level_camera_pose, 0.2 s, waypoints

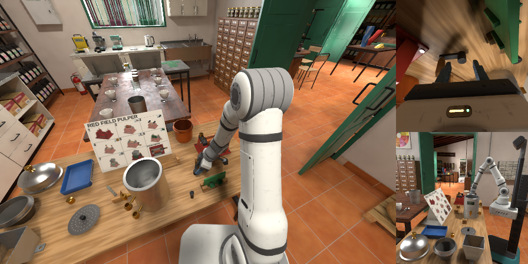R 3 659 437, -42 91 5, -14 -1 -99, 52. Base. Camera 719, 0 66 75, 100 0 0
R501665359458591505486499401052 B500500500

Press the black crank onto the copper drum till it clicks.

R498671360459591506483499401052 B500500499
